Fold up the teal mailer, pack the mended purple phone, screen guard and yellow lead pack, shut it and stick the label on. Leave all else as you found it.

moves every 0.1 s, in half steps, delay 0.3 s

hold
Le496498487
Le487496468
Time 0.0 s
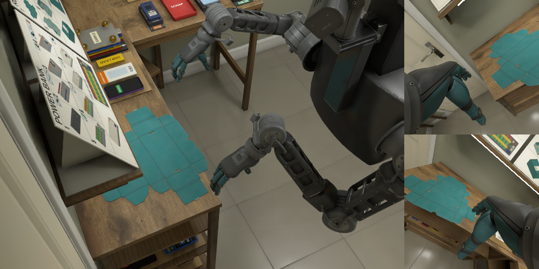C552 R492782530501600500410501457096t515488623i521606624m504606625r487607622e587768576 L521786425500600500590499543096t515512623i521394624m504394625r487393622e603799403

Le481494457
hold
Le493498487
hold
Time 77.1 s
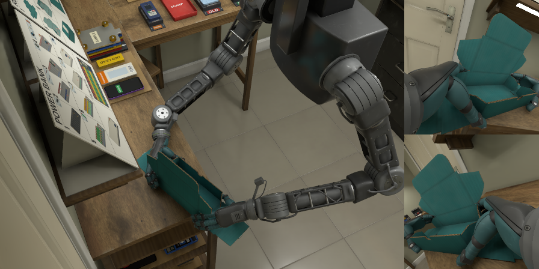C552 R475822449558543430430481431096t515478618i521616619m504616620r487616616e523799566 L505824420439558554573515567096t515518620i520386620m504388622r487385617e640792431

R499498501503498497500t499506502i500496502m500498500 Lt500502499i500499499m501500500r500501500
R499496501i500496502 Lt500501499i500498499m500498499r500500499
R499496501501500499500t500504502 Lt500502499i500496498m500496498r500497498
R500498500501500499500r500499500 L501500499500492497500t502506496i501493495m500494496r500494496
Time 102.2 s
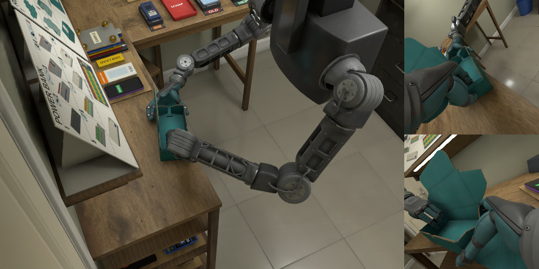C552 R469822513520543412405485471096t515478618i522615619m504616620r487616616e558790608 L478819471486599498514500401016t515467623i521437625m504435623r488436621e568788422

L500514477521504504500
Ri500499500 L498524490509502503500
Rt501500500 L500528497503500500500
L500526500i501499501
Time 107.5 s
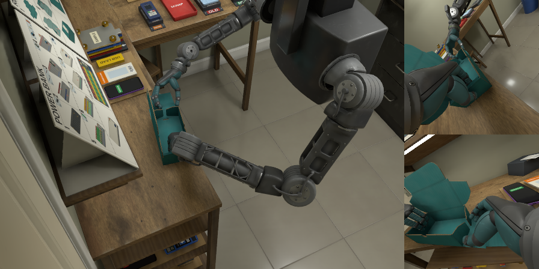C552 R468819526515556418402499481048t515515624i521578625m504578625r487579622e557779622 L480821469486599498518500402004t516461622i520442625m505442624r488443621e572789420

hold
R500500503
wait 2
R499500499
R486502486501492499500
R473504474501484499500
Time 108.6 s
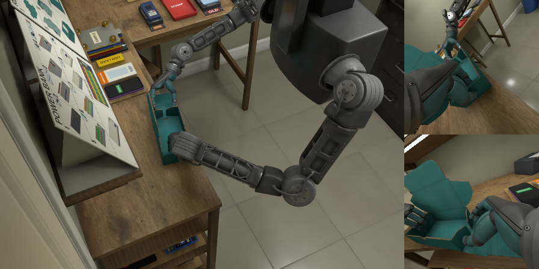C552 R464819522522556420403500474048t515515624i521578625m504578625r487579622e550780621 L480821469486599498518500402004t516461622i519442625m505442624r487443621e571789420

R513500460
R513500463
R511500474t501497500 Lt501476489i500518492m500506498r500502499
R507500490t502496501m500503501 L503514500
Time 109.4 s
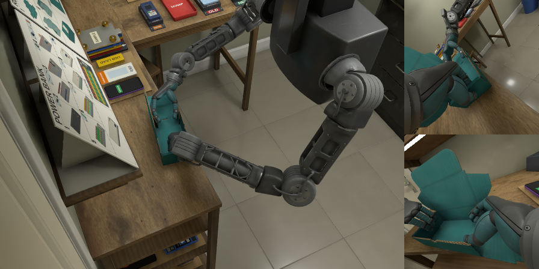C552 R467820511522556420404500474044t515518624i521578625m504576625r487579622e548786615 L480821469486599498518500402003t515461623i518442624m504442624r487443621e571789420

R501494559503488523500t499498500 L499498499500506500500
R518492553506478537500t499498500i500504500m500502500r500504500 L496498499500514500500
R529490548506474545500 L493500499500518500500
R531490543507472551500t500497500i500504500m500504500r500504500 L493500499500516500500i502519491r500501500
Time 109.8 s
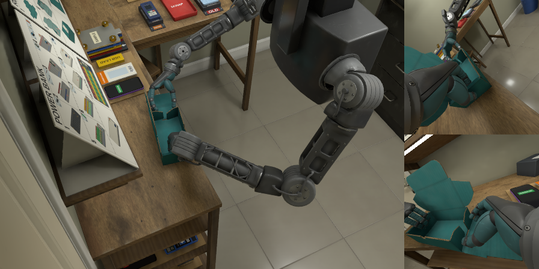C552 R464819525521557421404496471053t516512625i521579625m504581626r487580622e548779622 L480820469486599498518500402004t515461623i518442624m504442625r487443621e571789420

R530492540508472552500 L496504499500510500500
R531494543509472551500t500496500i500505500m500504500r500504500 L500510500
R526496550508470549500m500503500 L500512500i504520491
R519500558508470549500t500495500i500506500m500506500r500506500 L500514500
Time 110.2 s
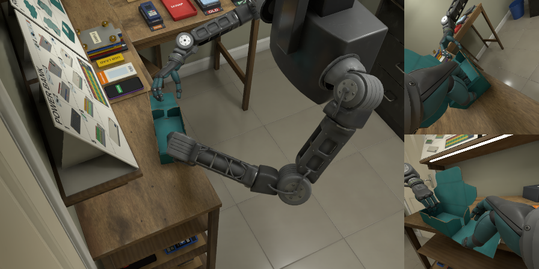C552 R470817535514567427418467453059t515510625i521584625m504584626r487585622e558778623 L479820469486599499506500400004t515461623i517442624m504443625r487444621e568787420

R508510569509470551500i500504500r500504500 L503516500i501519492
R502520582509470551500t500494500i500506500m500506500r500506500 Lt499475488i496514494m500505498r501504499
R493524591508472549500t500495500m500504500
R489524589508474547500r500503500
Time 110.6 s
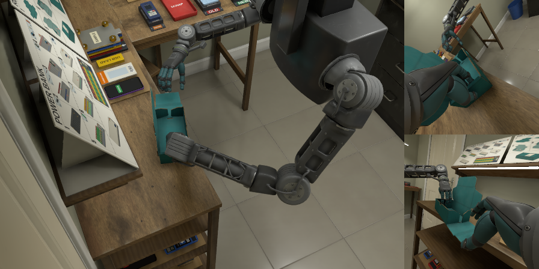C552 R474817547501575434447444436070t515505625i521590625m504589626r487590622e568780619 L478820469485599500506501400004t517461623i525443624m504443624r487444621e567787420

R493516557505482530500 Li498517493
R498506520
hold
hold
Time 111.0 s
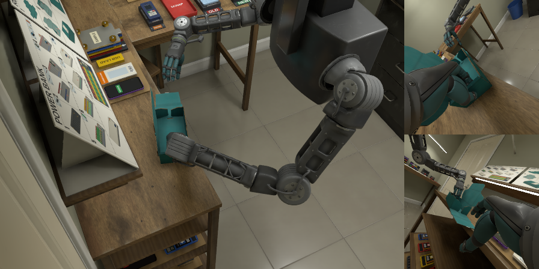C552 R472822565487576437482435426080t515499625i521594625m504594626r487595622e566782617 L478821469485599500505501400004t516461623i521442624m504443625r487444621e567787420

R501500501 Lt500476489i500518492r501505498
Rt500499500i500502501m500501500r500499500
Rt500495499i501506500m501504500r500483498
Rt500492499i502508499m502508500r501455480
Rt500490499i502508499m502510500r502452459
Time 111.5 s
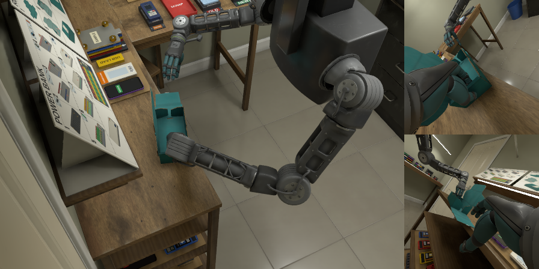C552 R472822566487576437484435425080t515499625i521595625m504594626r487595622e565782617 L478821469485599500505501400004t515461623i520442624m504442625r488444621e567787420

Rm501508500r503469451
Rr502490470
hold
Rr500500495
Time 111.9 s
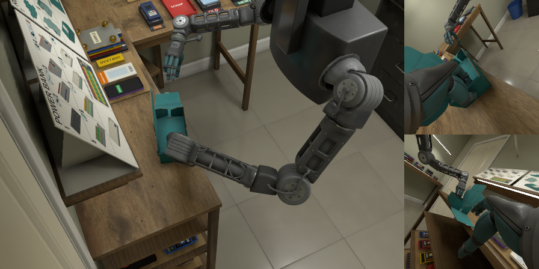C552 R472822566487576437484435425096t515489623i523604625m506604626r489544590e565782617 L478821469485599500505501400004t515461623i520442624m504443625r488444621e567787420

hold
R501510501499500501500t500505501i500493501m500494499r500500497
R499554504486500503500t500512501i500492501m500488499e484522479
R497596506476500505500t500508501i500493501e465540458
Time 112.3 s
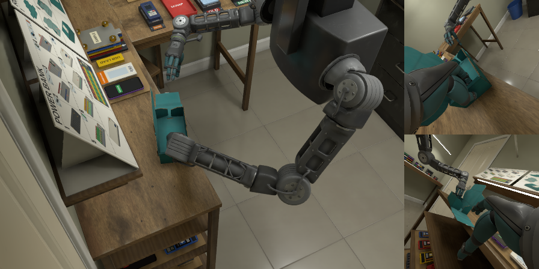C552 R472822566487576437484435425096t515488623i523605624m506606626r490540568e565782617 L478821469485599500505501400004t515461623i520442624m504443625r488444621e567787420

R497598489477500503500t500505500i501495500e462544450
R498574468486500503500t500507501i500495501m500497501r500500499e469534457
R499534455t500501500i500499500m501500501r500501500e491518472
R501498453504500499500
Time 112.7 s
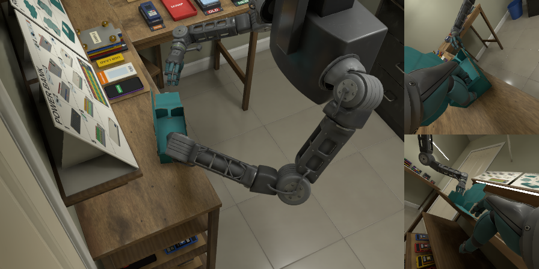C552 R471835566485568428486427434083t515498624i523597626m506595625r490540566e561787613 L478821469485599500505501400004t515461623i520442624m504443625r488444621e567787420

R502468469511500497500
R504452487514500500500t500499500
R504444496m500501499r500499500
R503446491503500503500
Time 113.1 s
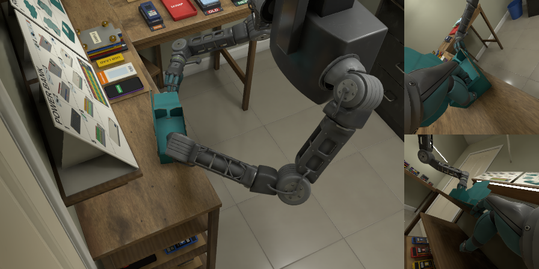C552 R471840556485566426486425435079t515500624i523594626m506594626r490541566e558792606 L478821469485599500505501400004t515461623i520442624m504443625r488444621e567787420

R503448486500498506500
R503450483499498507500e507490510
R502454477499496507500
R501456473500494506500m500502500
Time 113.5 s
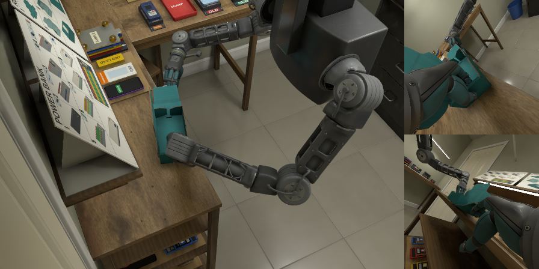C552 R471828554484570430487429431080t515499625i523595626m506594625r490540566e562789610 L478821468485599500505501400004t516461623i520442624m504443625r488445621e567787420

R501458467500492506500
R502462463500492506500
R502468460500490506500
R502472458500490506500
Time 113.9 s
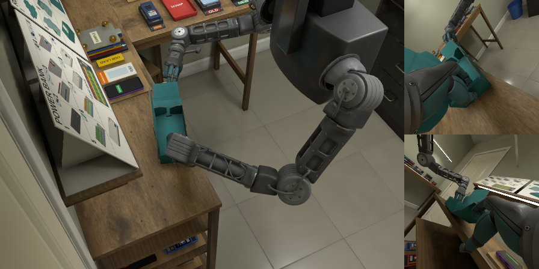C552 R471818549483569430493428431080t515499625i523595626m506594625r490540566e563787611 L478821468485599500506500400004t516462623i520443624m504443624r488445621e567787420

R502478455500488506500
R502482452500486506500
R499486449504486504500m500499501
R500492448507486501500m500499500e459500505
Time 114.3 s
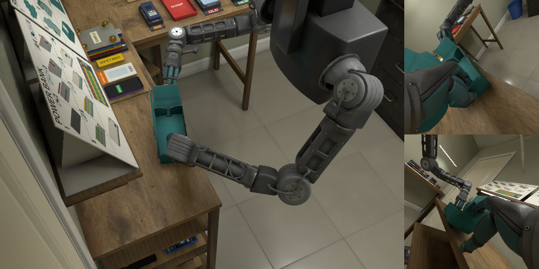C552 R471812540485569429501428430080t515499625i523594626m506595625r490540566e561787611 L478821468485599500506500400004t516462623i520443624m504443624r488445621e567787420

R502498449513486501500i501501499m500499500
R503502448516486501500i500502500
R502506446523486502500t500505500i500499500m500498500r500500499 Lt500476489m500503499
R503510448531490502500t500501500i500501500m500499500r500501500
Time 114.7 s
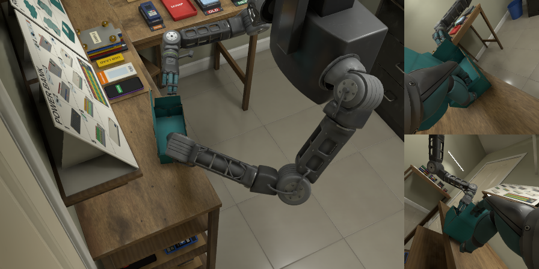C552 R471809528491571430511431428080t515499625i523593626m506594625r490540566e553788611 L478821469485599500505500400004t515461623i520443624m504443624r488445621e567787420

R505514457535496504500t500507501i500496500m500496500r500500499
R508518466537502505500t501516500i500491500m500491499r500500497
R507520476538504506500t501526499i499486500m500487499r500500497
R507520484538506506500t501526496i499485499m500486498r500500497
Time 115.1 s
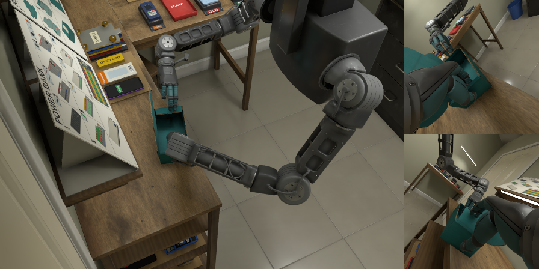C552 R472811517496583445518446418076t515501625i523592626m506593625r490540566e541787613 L478821469485599500505500400004t515461623i520442624m504443625r488445621e567787420

R506522494537506505500t501524494i499482498m500484498r500500497
R507522498537506505500t501517496i500488498m500490499
R506522503537504505500t502518495i500491498m500493499r500500497
R506522508534504505500t503516495
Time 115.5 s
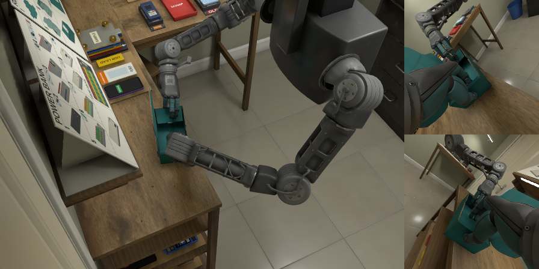C552 R472816514490595471517473405040t515522624i523578625m506577624r490540562e531783615 L478821469485599500505500400004t515461623i520443624m504443625r488445621e567787420

R504516510521504501500t504523493i499485497m499487497r500501497
Rt504518494i499485497m499487497
R506506503t504516495i499486497m500488497
R504506504500498500500t504518494i499487497m500488496r500501499
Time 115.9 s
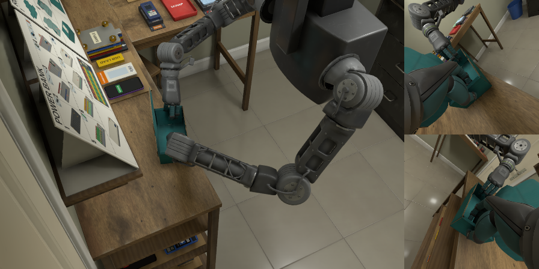C552 R472819516486599497514499401020t515534621i523569624m506569622r490540559e524780615 L478821469485599500505500400004t515461623i520443624m504443625r488445621e567787420

R503506506t504519493i499487497m500487496
R503506506t504521492i499487496r500501499
R502506507t504522492i498485496m499486495r500501499
R503506508
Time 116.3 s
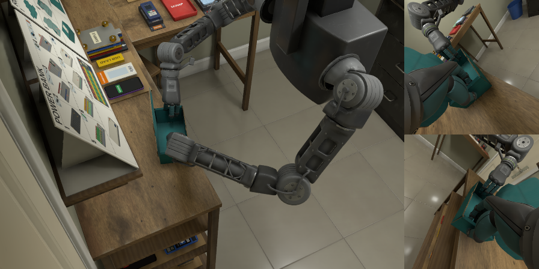C552 R472819517485599498514500401013t515536621i523564624m506564623r490542557e523780615 L478821469485599500505500400004t515461623i520442624m504443625r488445621e567787420

R502506510m499485494
hold
R500510508i498483494m500484492
R502514510
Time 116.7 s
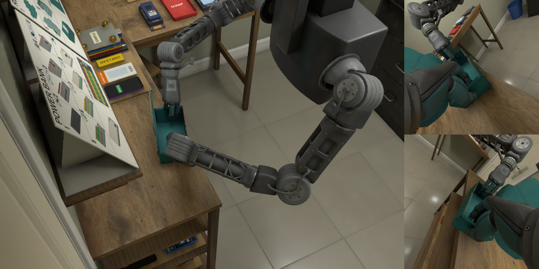C552 R472819517485599497514499401012t515537622i523564625m506564624r490543556e523780615 L478821469485599500505500400004t515461623i520442624m504443625r488445621e567787420

R502518510
R502522510
hold
Rt503522490i498484494m498486495
hold
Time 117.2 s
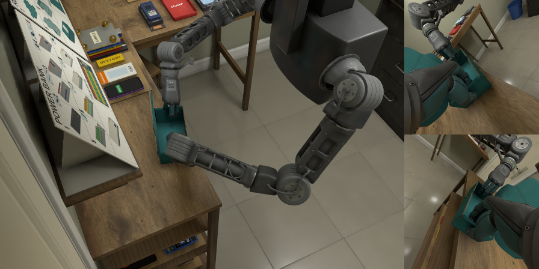C552 R472819517485599497514499401012t516537622i523564625m507564624r490543556e523779615 L478821469485599500505501400004t515461623i520442624m504443625r488445621e567787420

hold
R502510510 L506506500
R499500510 L504498501
R485500513503496497500 L493498507499496499500
R465500516501492499500 L480498512500490500500t499478490m501505498r500505498e486492503
R444500518501490501500 L468498513500488500500e479486499
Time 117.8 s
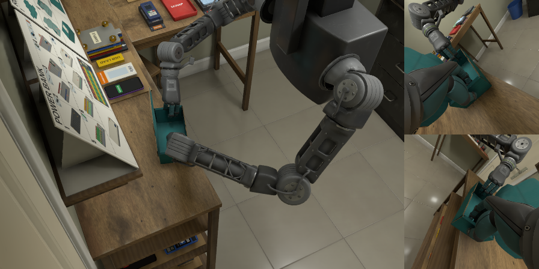C552 R472819517485599497514499401012t515537622i523564625m505564624r490543556e523779616 L478820469485599500505500400004t515461623i520442624m504443625r488444621e567787420

R437500520501488501500 L462498516500486500500e475486506
R432502521501486499500 L461500518500484500500
R431502522501484499500 L459502519500484500500
R431500520500486500500 L458500518499484501500
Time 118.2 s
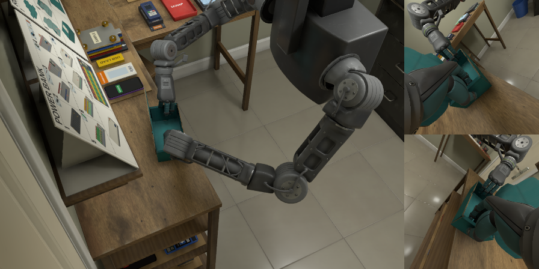C552 R465818520486599497519500402012t515537622i523564625m505564625r490543556e519779614 L475820472486599499510500401004t515461623i520442624m504442625r487444621e564785420

R434500520501488501500 L459500516499486501500
R444502518501488501500 L466502515500488500500
R455502515500490500500 L473502510500488500500
R470500510 L486502506
